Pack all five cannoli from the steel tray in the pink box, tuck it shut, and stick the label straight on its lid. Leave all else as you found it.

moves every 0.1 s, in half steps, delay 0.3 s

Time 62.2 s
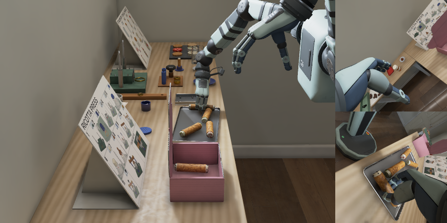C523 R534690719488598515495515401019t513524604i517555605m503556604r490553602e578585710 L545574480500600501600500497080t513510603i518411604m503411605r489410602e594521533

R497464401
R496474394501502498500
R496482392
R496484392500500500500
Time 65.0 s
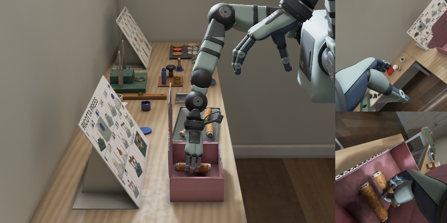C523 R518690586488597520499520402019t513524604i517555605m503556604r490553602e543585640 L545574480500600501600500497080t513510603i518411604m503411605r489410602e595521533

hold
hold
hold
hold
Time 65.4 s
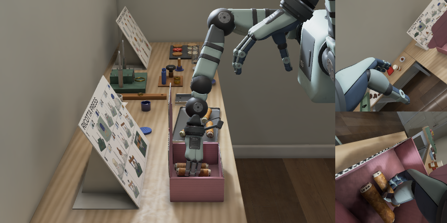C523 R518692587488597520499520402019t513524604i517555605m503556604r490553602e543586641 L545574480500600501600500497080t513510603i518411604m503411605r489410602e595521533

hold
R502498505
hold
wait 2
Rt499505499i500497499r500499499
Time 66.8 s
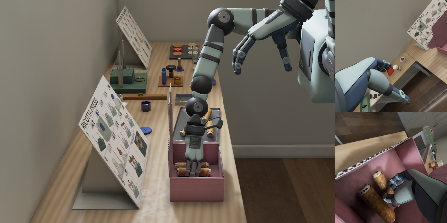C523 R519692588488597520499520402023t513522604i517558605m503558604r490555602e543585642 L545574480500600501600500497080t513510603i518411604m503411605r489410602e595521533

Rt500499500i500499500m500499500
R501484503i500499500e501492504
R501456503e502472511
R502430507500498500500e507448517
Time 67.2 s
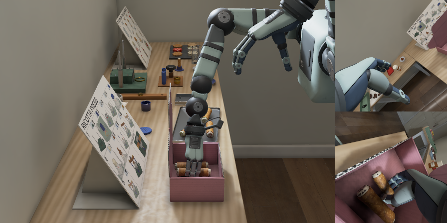C523 R519692588488597520499520402027t513520604i517560605m503559604r490558603e543585642 L545574480500600501600500497080t513510603i518411604m503411605r489410602e595521533

R504412512500496500500t500499500i500501500m500501500r500503500e512432521
R504406525500494500500t500496500i500504500m500504501r500506500e518428534
R503412544498488499500t500492500i500507500m500508501r500509500
R502438566496482499500i500507500
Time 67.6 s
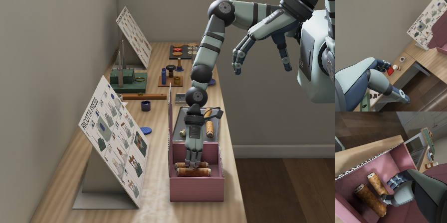C523 R518679589487597520500520402027t513520604i517559605m503559604r490559603e545575646 L545574480500600501600500497080t513510603i518411604m503411605r489410602e595521533

R502470590494476498500t500495500m500505500
R504494601494472498500
R503502605494470498500
R503502603494468498500
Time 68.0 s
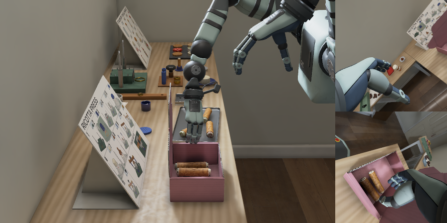C523 R519665602485598515513517402042t512512604i518567605m503567605r490567603e549563659 L546574480500600501600500497080t513510603i518411604m503411605r489410602e595521533

R504502601496466499500
R504504601496466499500
R503506599496466499500e509512535
R503510599495464496500
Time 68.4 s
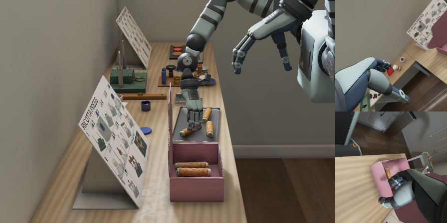C523 R519666624484598507537512408044t512511604i518567605m503568605r490567602e553563672 L545574480500600501600500497080t513510603i518411604m503411605r489410602e595521533

R502514601494466494500
R501518598494466494500
R503524599494466494500
R502534584496472494500
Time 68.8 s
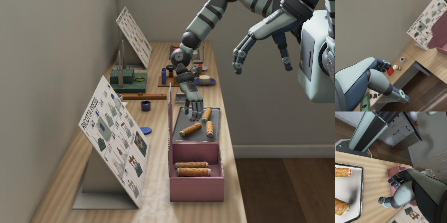C523 R520668646486599498560507420044t512511604i518567605m503568605r490567602e555566678 L545574480500600501600500497080t513510603i518411604m503411605r489410602e595521533

R503548556498482495500
R504544531499490497500
R502520511
R501502503
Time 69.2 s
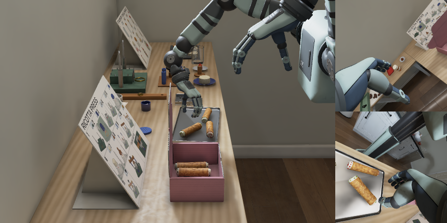C523 R520676663492599491575500434044t512511604i518567605m503568605r490568602e552576679 L545574480500600501600500497080t513510603i518411604m503411605r489410602e595521533

hold
hold
hold
hold
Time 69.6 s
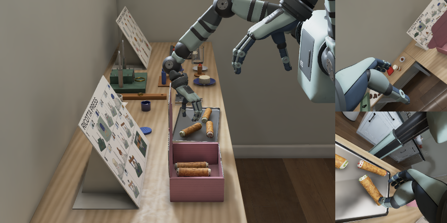C523 R520679665492599491576500435044t512511604i518567605m503568605r490568602e551578680 L545574480500600501600500497080t513510603i518411604m503411605r489410602e595521533

R501500498
hold
R503500499
hold
hold
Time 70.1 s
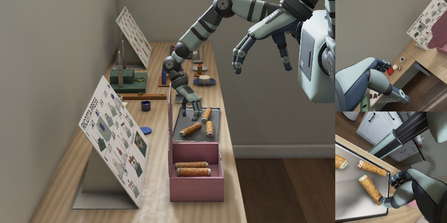C523 R520679665492599491576500435044t512511604i518567605m503568605r490568602e551578679 L545574480500600501600500497080t513510603i518411604m503411605r489410602e595521533

R504526506500502500500
R505552508500504500500
R504554508
R502542505
R504530501
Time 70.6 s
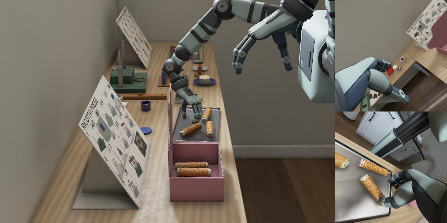C523 R520685665492599491575500434044t512511604i518567605m503568605r490568602e550584680 L545574480500600501600500497080t513510603i518411604m503411605r489410602e595521533

R503522499
R503512499
hold
R502498501
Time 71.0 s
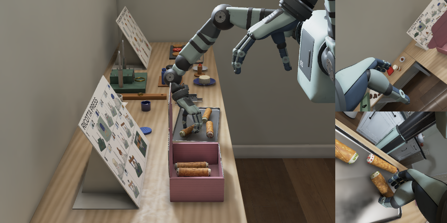C523 R520692666492599491575500434044t512511604i518567605m503568605r490568602e550590679 L545574480500600501600500497080t513510603i518411604m503411605r489410602e595521533

Rt500502500i500498500m500498500r500498500
Rt500506500i500495500m500495500r500494500
Rt500509500i500492500m500492500r500491500
Rt500511500i500490500m500490500r500490500
Rt500511500i500489500m500489500r500494500
Rt500502500i500499500m500499500r500496500
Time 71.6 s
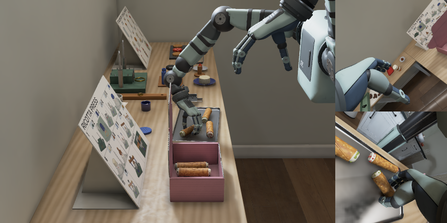C523 R520693666492599491575500434039t512513604i517565605m503566605r490565603e550591679 L545574480500600501600500497080t513510603i518411604m503411605r489410602e595521533

Rt501505498i500499499
Rt501510497i500497499m501500499
Ri500495499r500497499
Rt500509498i500493498m500496499
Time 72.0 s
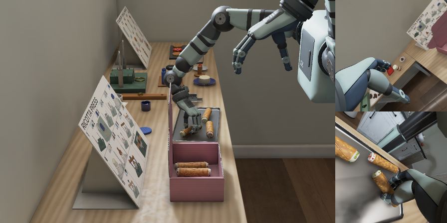C523 R520693666492599491575500434024t513520605i518557606m503557606r490556603e550591679 L545574480500600501600500497080t513510603i518411604m503411605r489410602e595521533

Ri500492498
hold
Rt500509498
R503494499
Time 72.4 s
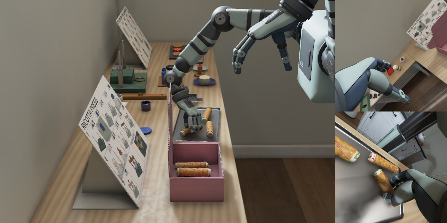C523 R520693666492599491575500434021t513523604i518556605m503557605r490555602e550591679 L545574480500600501600500497080t513510603i518411604m503411605r489410602e595521533

R503478497500502500500t500510498
R503458492500504500500
R506440472500510500500
R510432448500518500500m500497500r500498499
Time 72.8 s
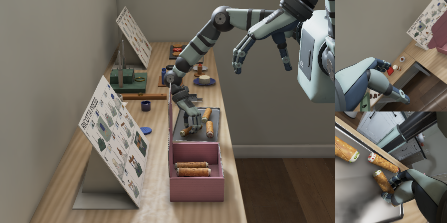C523 R520692666492599491575500434019t513524604i518555605m503556605r490554602e550589679 L545574480500600501600500497080t513510603i518411604m503411605r489410602e595521533

R513440422502528501500
R514454403502534501500
R516462395504534501500
R519468394505534504500
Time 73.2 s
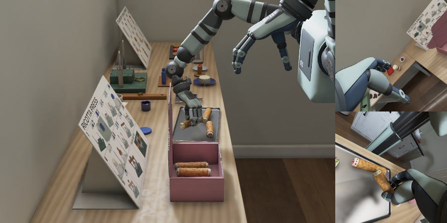C523 R521679658491599492567501426018t513524604i518555605m503555605r490554602e552575680 L545574480500600501600500497080t513510603i518411604m503411605r489410602e595521533

R523472394507532505500
R526474392509530503500
R516478391511526504500
R502482388509526505500e483490436
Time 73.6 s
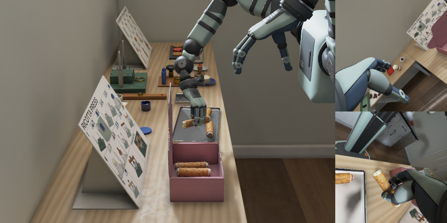C523 R525672635488599499546505411018t513524604i518555605m503555605r490554602e554566676 L545574480500600501600500497080t513510603i518411604m503411605r489410602e595521533

R489484388507528505500e481500434
R482486390506528502500
R477494394506526502500
R476506396506526502500
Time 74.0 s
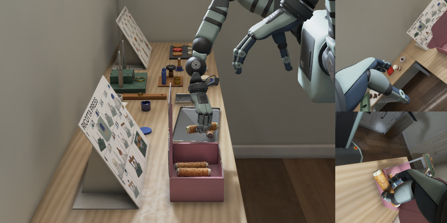C523 R527668614486599509529513405018t513524604i518555605m503555605r490554602e552562666 L545574480500600501600500497080t513510603i518411604m503411605r489410602e595521533

R479536410503522503500
R484568433501518503500
R490584458502512501500t499509498i499494499m501497499r501500500
R494588481
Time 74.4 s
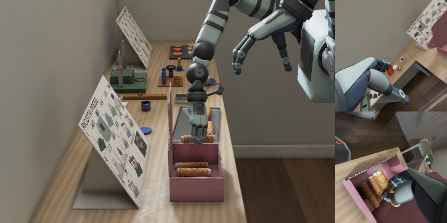C523 R521668588487597518507519402018t513524604i518555605m503555605r490554602e547567644 L545574480500600501600500497080t513510603i518411604m503411605r489410602e595521533

R499574496499502502500
R502552501
R503528510
R503510514
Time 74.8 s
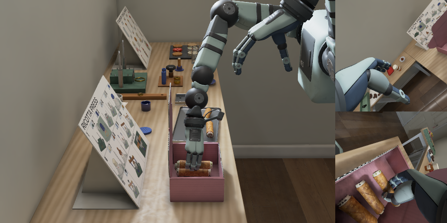C523 R518687580489597521499521402018t512524604i517555605m504555605r490554602e544583635 L545574480500600501600500497080t513510603i518411604m503411605r489410602e595521533

R502502511
hold
hold
hold
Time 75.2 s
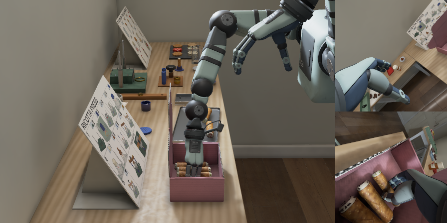C523 R518692581488597521499521402018t512524604i517555605m504555605r490554602e544586635 L545574480500600501600500497080t513510603i518411604m503411605r489410602e595521533

hold
hold
R502496505
hold
hold
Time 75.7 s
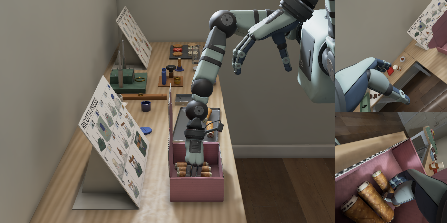C523 R518692581488597521499521402018t512524604i517555605m504555605r490554602e544586635 L545574480500600501600500497080t513510603i518411604m503411605r489410602e595521533

hold
Rt500505499i500497499m500498499
Rt499500500i500499500m500499500r500499500
Rt500499500i500501500m500501500r500501500
Rm500501500
